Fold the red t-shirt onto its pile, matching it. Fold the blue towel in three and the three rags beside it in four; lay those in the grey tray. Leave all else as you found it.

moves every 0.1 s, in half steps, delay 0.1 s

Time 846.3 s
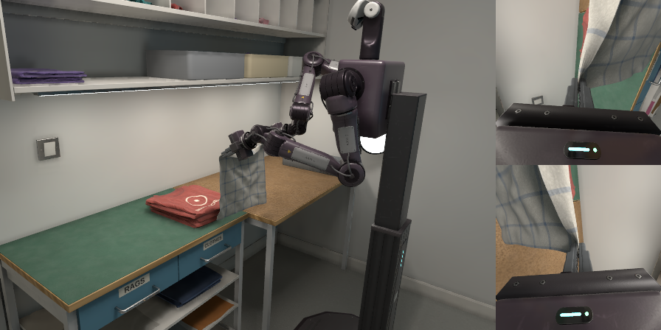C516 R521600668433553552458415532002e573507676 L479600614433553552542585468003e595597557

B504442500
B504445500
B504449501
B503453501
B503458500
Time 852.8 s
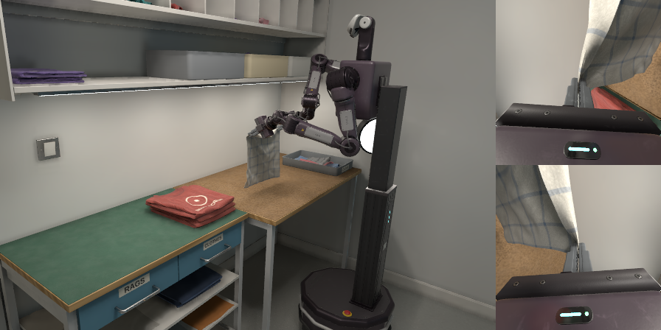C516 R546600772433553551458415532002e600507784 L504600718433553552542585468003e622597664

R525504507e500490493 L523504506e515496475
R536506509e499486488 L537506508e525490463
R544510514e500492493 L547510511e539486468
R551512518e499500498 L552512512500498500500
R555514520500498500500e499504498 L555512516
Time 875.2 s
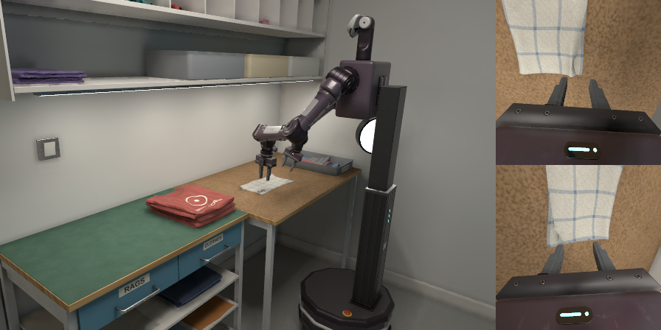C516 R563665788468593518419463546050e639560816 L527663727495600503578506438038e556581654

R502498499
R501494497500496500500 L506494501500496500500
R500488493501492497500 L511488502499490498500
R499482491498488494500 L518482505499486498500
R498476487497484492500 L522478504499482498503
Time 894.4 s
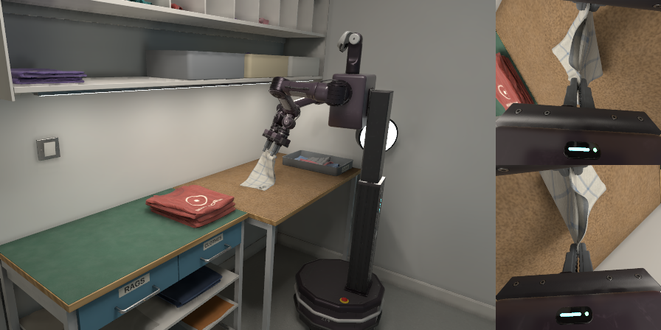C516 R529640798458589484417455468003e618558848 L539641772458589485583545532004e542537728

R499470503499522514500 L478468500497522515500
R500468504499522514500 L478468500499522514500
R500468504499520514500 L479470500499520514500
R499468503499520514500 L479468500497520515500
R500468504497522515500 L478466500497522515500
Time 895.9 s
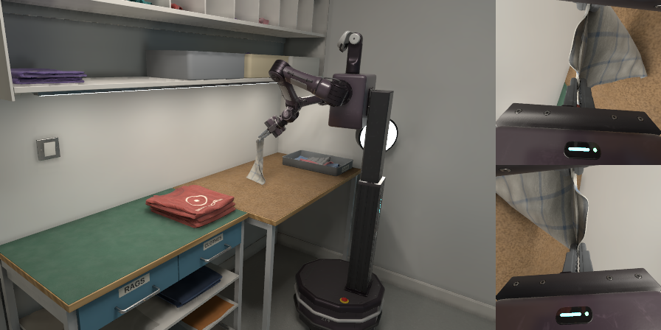C516 R527615803427565521437424517003e626560852 L519615776427565521563576483004e541517719

R494466501505526509500e461522473 L473468509503524510500e478498432
R496468500505524509500 L475468509505524509500e477500426
R496470500503522510500 L477470508505522509500e482502431
R498474501502518508500e483550464 L482474505503518510500e486506439
R501480502503514505500e492550468 L488478504502512508500e494506454
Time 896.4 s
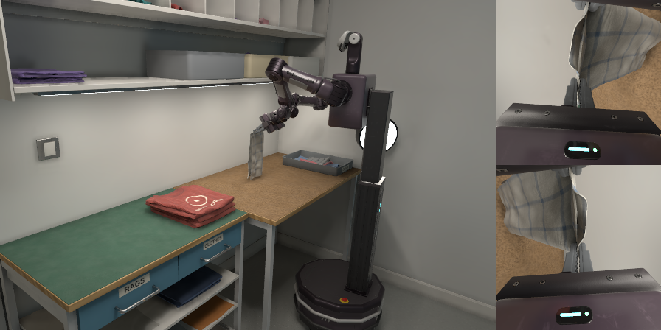C516 R525606804428558538449419527003e618567844 L511607779429558539551581473004e536515702

R503488501502510504500e496536475 L493486504502508504500e495504469
R503492501e499516489 L499494503501504502500e498502483
Re498500501 L503498501
R504496500
L502498499
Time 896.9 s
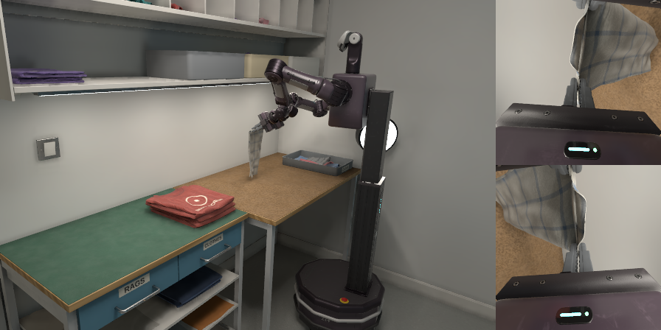C516 R524605805429556543452417529003e617577838 L510604780429556543548583471004e534516695

hold
hold
hold
hold
hold
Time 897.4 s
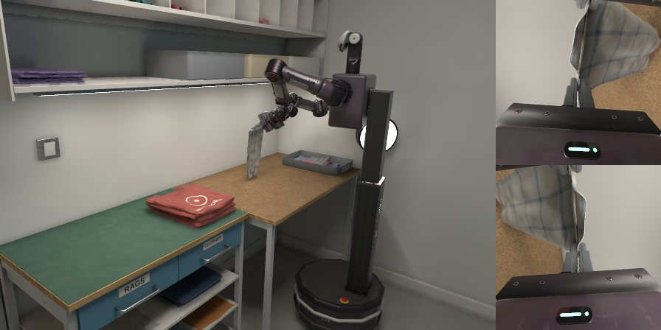C516 R524604804429556543452417529003e617577838 L510604780429556543548583471004e534516695

hold
hold
hold
hold
hold
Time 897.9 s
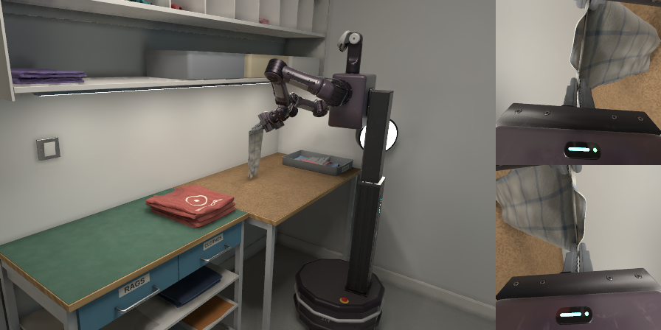C516 R524604805429556543452417529003e617577838 L510604780429556543548583471004e534516695

hold
hold
hold
hold
hold
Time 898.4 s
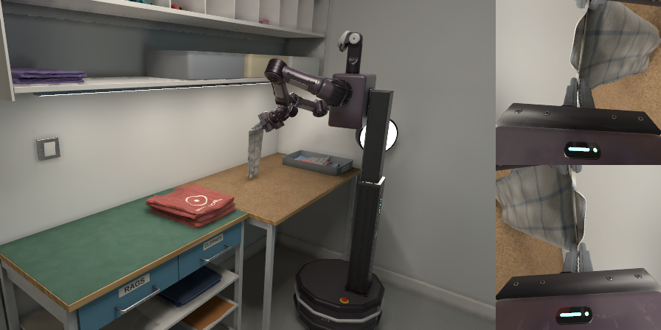C516 R524604805429556543452417529003e617577838 L510604780429556543548583471004e534516695

hold
hold
hold
hold
hold
hold
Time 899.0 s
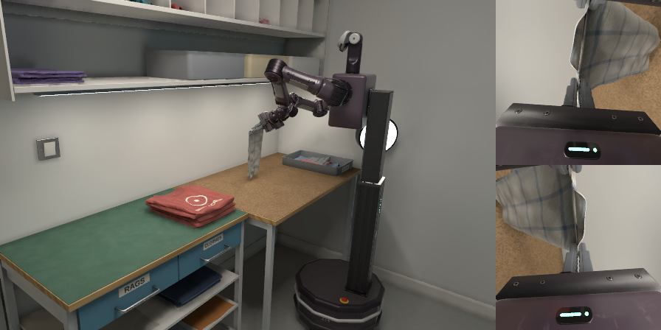C516 R524604805429556543452417529003e617577838 L510604780429556543548583471004e534516695

hold
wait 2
B497507498
B491520496
B485534493
B480544491
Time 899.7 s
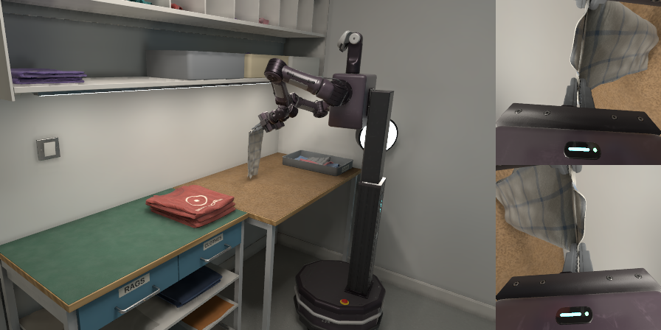C516 R525605802429557543452418530003e618577834 L510605777430556544548583470004e534516691

B478550490
B477552490
B479548491
B482540492
B487528494
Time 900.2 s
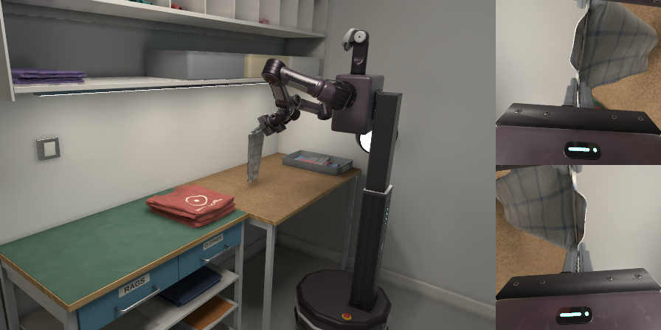C516 R524604773431556546453417531003e619577806 L509604749431556547547583470004e530516667

B493515496
hold
hold
hold
hold
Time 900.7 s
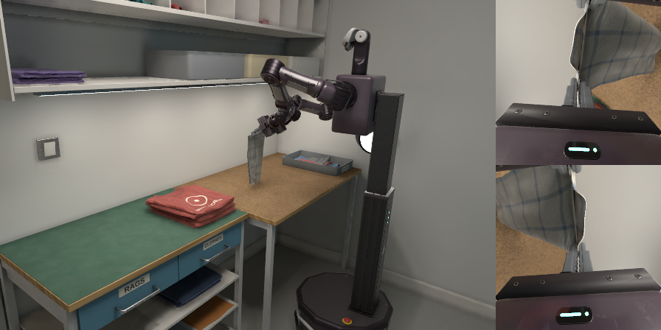C516 R525604771432556546454417532003e620576798 L509605747432556547546583469004e529516660

hold
hold
hold
hold
hold
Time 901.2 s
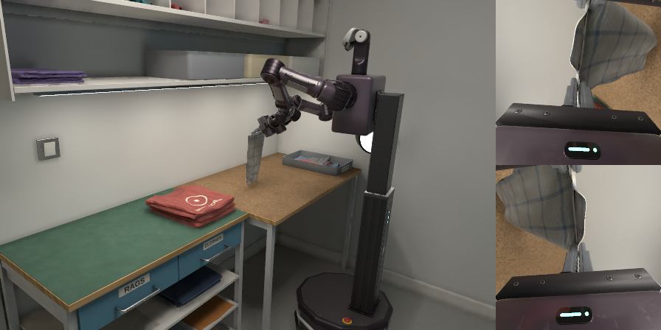C516 R525604769432556547454417532003e619577798 L509604745432556547546583469004e529516659

hold
hold
hold
hold
Re487478505
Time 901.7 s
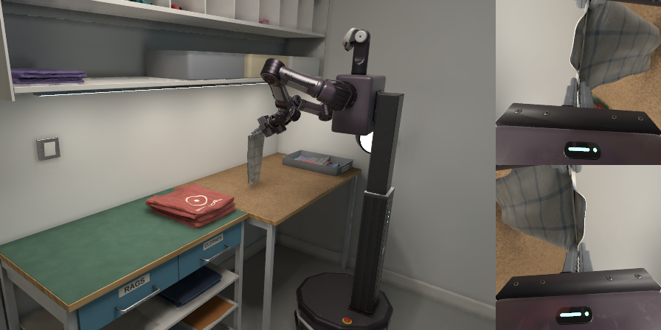C516 R525604770432556546454417532003e619577798 L509604746432556547546583469004e529516659

R502496496e474458511
Re468438512
R503498498e469428514
Re472424512
Re473420509
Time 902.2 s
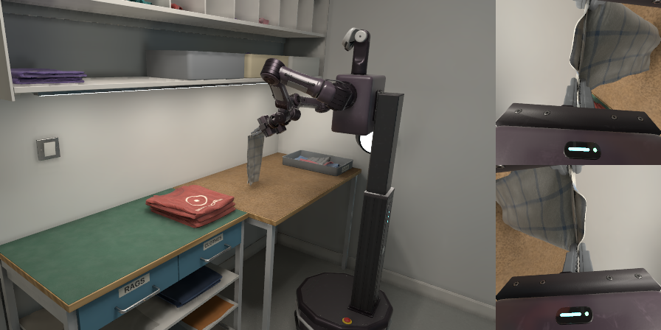C516 R525604769431556547454417532003e613565800 L508604746432556547546583469004e528516659

Re474418504
Re476418498
Re478420490
Re476418484
Re481416476
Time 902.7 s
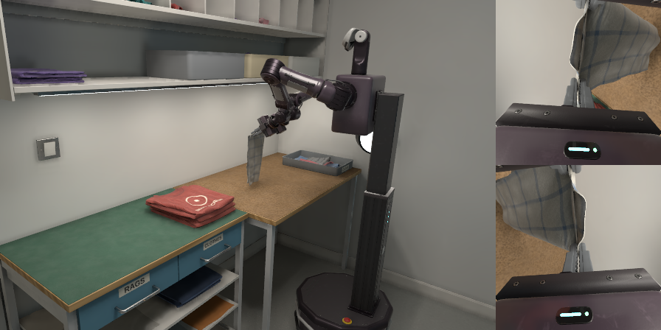C516 R525604770432556547454417532003e607543800 L509604746432556547546583469004e529516659

Re482416469
Re482420462
Re484422454
Re484426446
Re486428438
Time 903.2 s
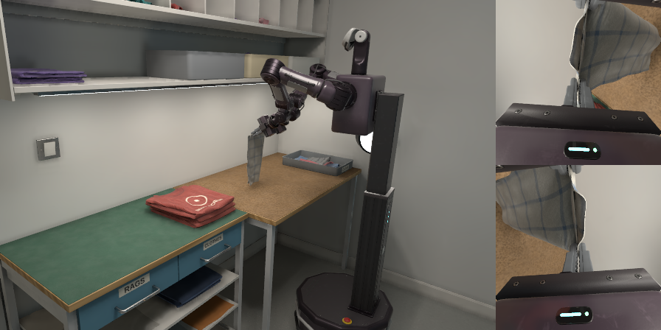C516 R525604770432556547454417532003e601520790 L509604746432556547546583469004e529516659

Re490444445
hold
hold
R504500502
hold
